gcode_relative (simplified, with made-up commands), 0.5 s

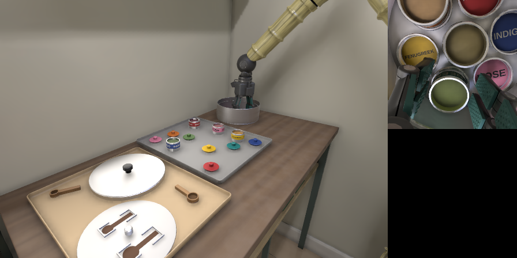R 701 -505 48, 0 0 -100, -78 -63 0, 58. Base. Camera 547 554 408, 34 -85 -40, -93 -36 -1

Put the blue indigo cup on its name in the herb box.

G91 G1 X6.7 Y14.0 Z60.8
